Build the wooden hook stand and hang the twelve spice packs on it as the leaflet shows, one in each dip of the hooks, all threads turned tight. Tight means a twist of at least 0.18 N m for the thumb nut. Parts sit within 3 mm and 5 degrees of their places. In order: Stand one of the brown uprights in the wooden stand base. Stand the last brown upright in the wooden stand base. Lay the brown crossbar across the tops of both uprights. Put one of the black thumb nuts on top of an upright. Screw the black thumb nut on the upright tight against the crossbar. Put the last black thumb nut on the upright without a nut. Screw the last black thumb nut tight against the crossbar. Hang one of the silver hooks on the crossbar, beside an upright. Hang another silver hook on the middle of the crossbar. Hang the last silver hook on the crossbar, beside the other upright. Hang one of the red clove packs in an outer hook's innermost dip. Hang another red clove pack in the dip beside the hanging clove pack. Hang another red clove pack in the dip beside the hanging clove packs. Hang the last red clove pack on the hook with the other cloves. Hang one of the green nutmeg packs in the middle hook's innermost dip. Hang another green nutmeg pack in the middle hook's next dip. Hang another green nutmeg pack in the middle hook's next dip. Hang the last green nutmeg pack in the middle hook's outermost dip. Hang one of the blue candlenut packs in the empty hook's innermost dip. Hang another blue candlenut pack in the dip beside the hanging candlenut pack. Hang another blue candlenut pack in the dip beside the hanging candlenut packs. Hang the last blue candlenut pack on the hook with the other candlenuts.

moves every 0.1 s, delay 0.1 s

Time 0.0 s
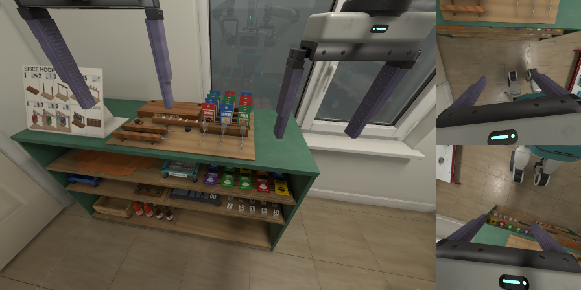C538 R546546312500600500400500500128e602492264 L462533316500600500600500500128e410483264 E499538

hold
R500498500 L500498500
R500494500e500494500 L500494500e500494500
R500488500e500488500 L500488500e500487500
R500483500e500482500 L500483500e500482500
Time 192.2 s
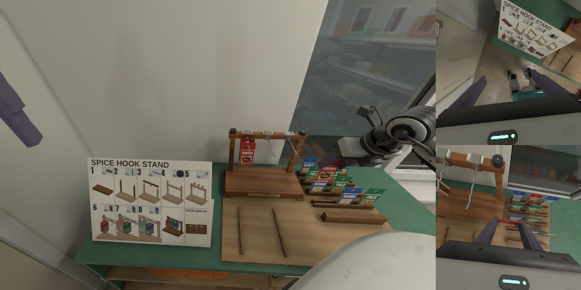C536 R596600350504587549600499494058e627572256 L424533286500600500587500549128e405484216 E470536

R445501497e502483534
R445501500e500478542
R445500502e496471549
R445500503e490463554
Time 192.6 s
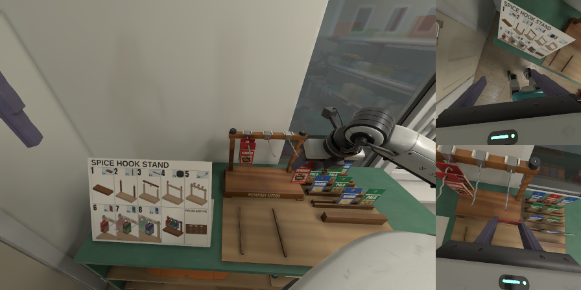C536 R575600349504587549600499494058e627565271 L424533286500600500587500549128e405483215 E470536

R446500503e484455555
R446500502
R445501502
R448500502
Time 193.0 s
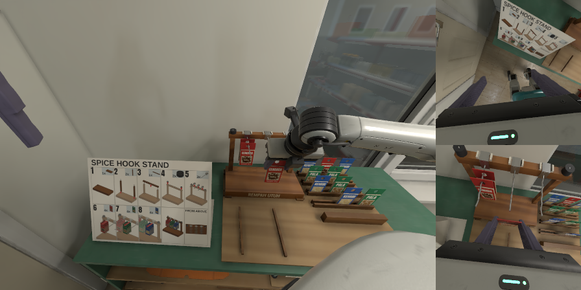C536 R548600351504587549600499494058e620545296 L424534286500600500587500549128e405483215 E470536

R455500502
R467500502
R480500501
R491499500
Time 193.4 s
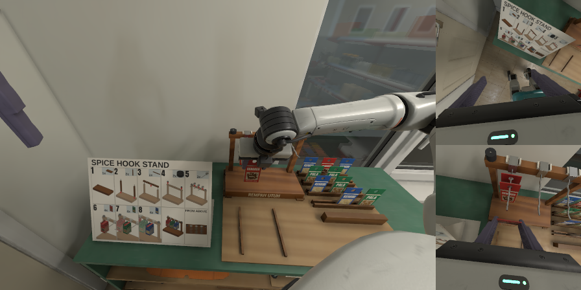C536 R531600352504587548600499494058e604531313 L424534286500600500587500549128e405483215 E470536

hold
hold
hold
R500500501
hold
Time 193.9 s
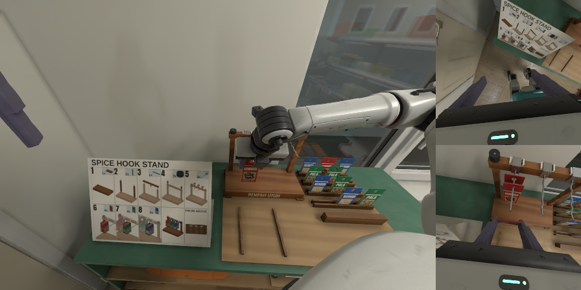C536 R530600352503587548600500494058e602530315 L424534286500600500587500549128e405483215 E470536

R500500500
hold
R500500501
R500500506
R501501513
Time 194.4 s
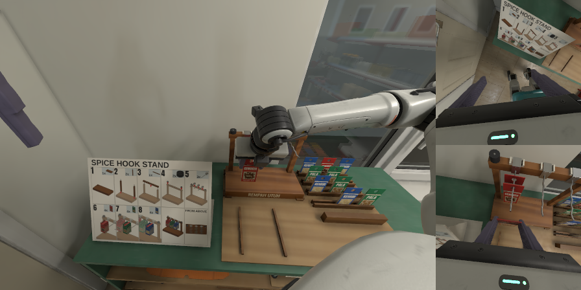C536 R530600352503587549600500494058e602530315 L424534286500600500587500549128e405483215 E470536

R501502522
R501503528
R502503530
R502502529
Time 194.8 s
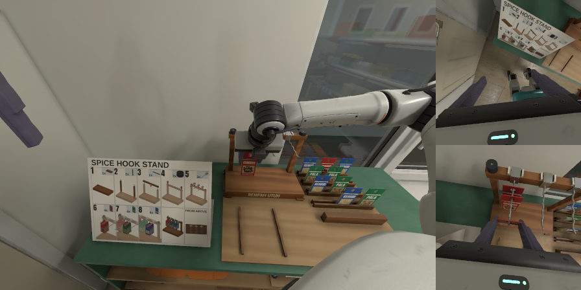C536 R530601361503588548600499494058e601531315 L424534286500600500587500549128e405483215 E470536

R501502521
R500503511501500500510
R500503505501500500509
R500502502500500500500
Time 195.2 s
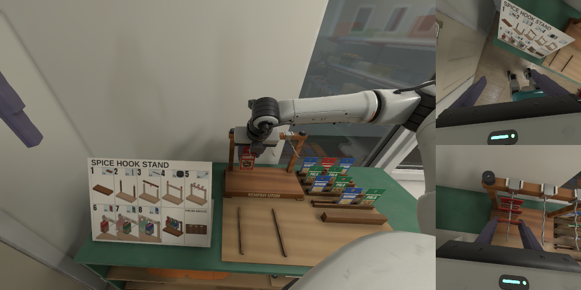C536 R531602370503587548600499494058e600531316 L424534286500600500587500549128e405483215 E470536

hold
hold
hold
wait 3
R500494497
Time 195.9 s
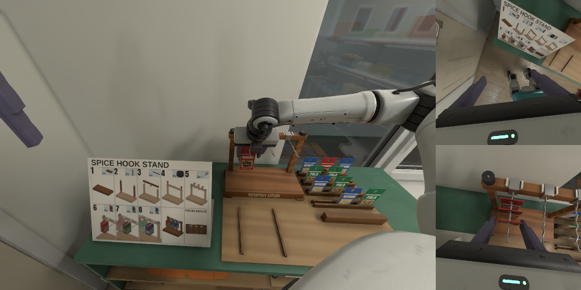C536 R531603370503587548600499494067e600531317 L424534286500600500587500549128e405483215 E470536

R500486494e502493497
R499474490
R500466487
R505467488
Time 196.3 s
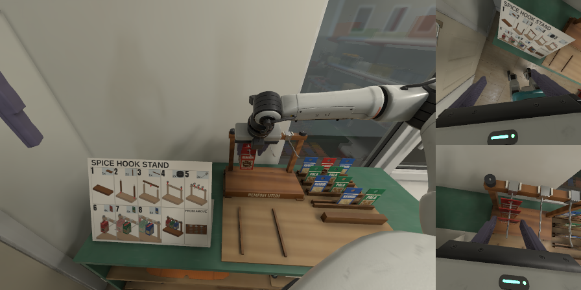C536 R531596368503587548600500494067e600529315 L424534286500600500587500549128e405483215 E470536

R511473492
R525485499
R538495504
R547500508
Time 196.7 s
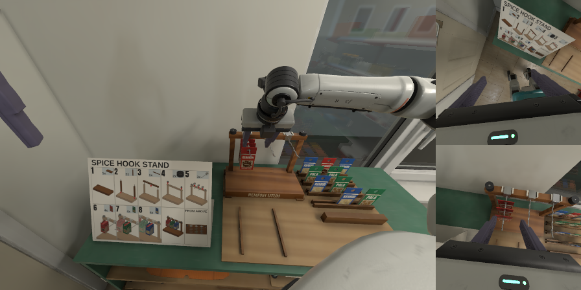C536 R536585364503587548600500494067e607530311 L424534286500600500587500549128e405483216 E470536

R552501509
R553502509
R553502510
R553502509e515529472
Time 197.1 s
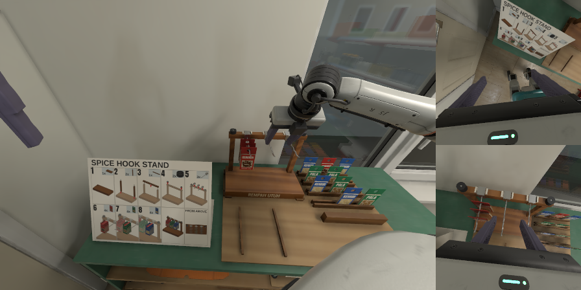C536 R555585367503588548600500494067e619543297 L424534286500600500587500549128e405484215 E470536

R553502509e512529474
R552502510
R552502509
R552505509
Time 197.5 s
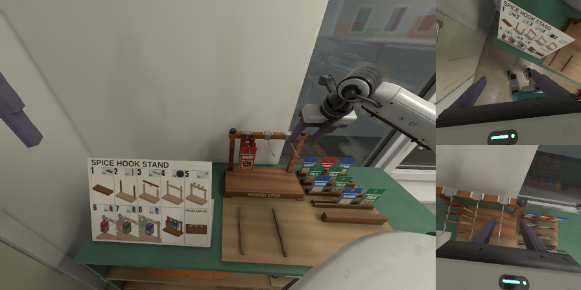C536 R579586371502588548600500495067e625555285 L424533286500600500587500549128e405483215 E470536

R552508509e503516484
R550515509e502514486
R547522508e502512486
R543528507e501511487
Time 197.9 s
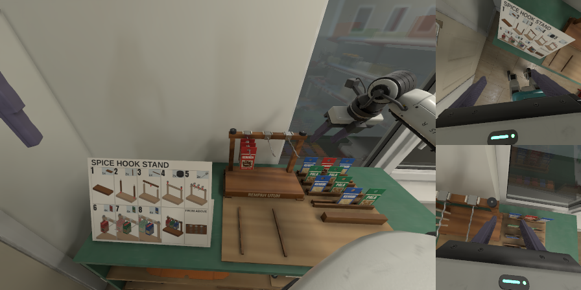C536 R604590375502588548600500495067e626561278 L424533286500600500587500549128e405483215 E470536

R539534507e501509488
R537538507e500509491
R535539506
R529537507
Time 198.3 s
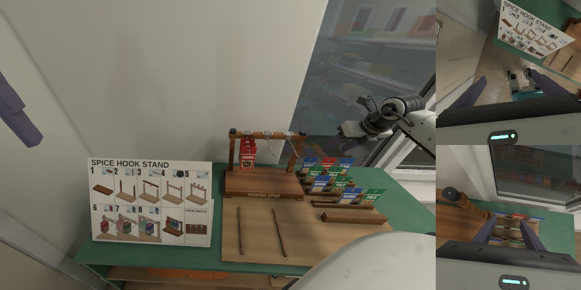C536 R620602378503588548600500495067e626565274 L424534286500600500587500549128e405484215 E470536

R522534508
R512524509e498502505
R504515508
R500507504
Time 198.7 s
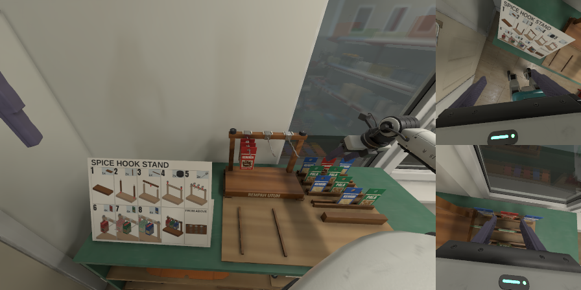C536 R632618381503588548600500494067e626566274 L424533286500600500587500549128e405483215 E470536

R500502501
hold
hold
hold
R500505503
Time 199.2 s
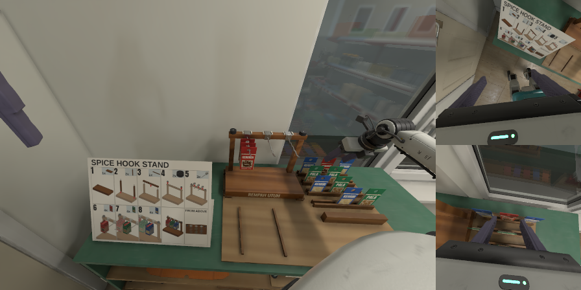C536 R633621382503588548600500494067e626566275 L424533286500600500587500549128e405483215 E470536

R501513507
R501522512
R501527515e495498516
R501522513e495499514
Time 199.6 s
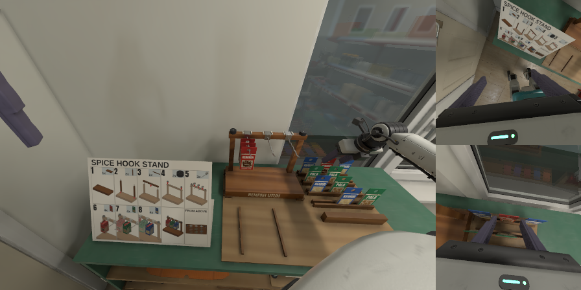C536 R633626385503588548600500494067e625564278 L424533286500600500587500549128e405483216 E470536

R500514509501500501500e497498510
R500507504
hold
hold
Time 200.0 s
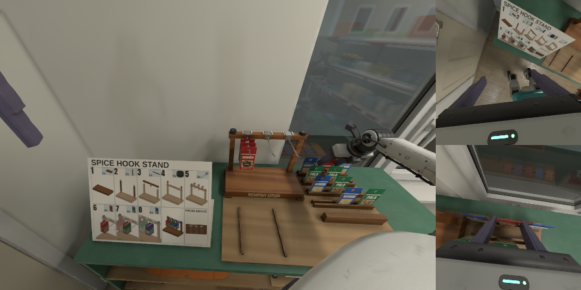C536 R633633389502587548600500494067e624564283 L424533286500600500587500549128e405483215 E470536

R500500500500500500487
hold
R500501501
hold
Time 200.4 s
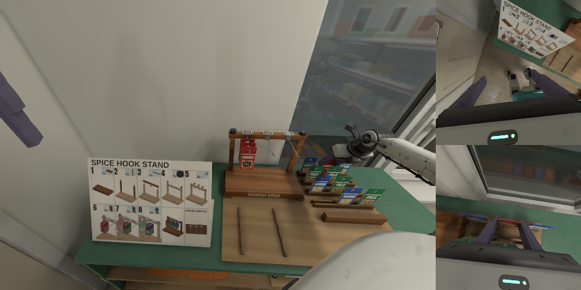C536 R633634389502587549600500494057e624564283 L424534286500600500587500549128e405483215 E470536

hold
hold
R500495500
R500487500
R500474500
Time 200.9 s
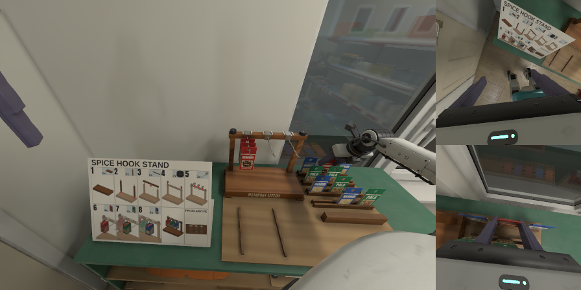C536 R633633390502587549600500494058e624563283 L424534286500600500587500549128e405483215 E470536

R500462500e502496498
R500454500e501496500
R500451500e500495503
R499453500
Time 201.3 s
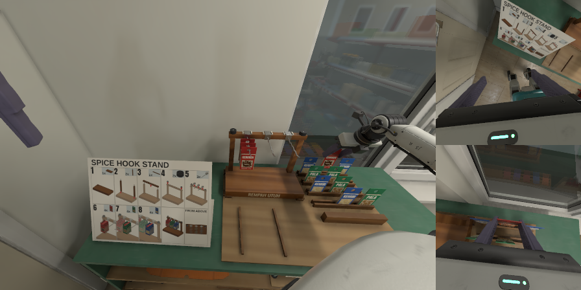C536 R633617389502587549600501494058e625562282 L424533286500600500587500549128e405483216 E470536

R499459499
R493473493
R486486484
R478495474e503517481
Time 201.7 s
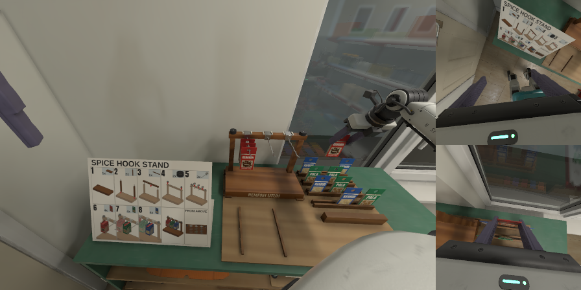C536 R632600388502587549600500494058e625559282 L424534286500600500587500549128e405483215 E470536

R471499466e502523476
R467501462e501522474
R466502461e500519474
R466502460e499516475
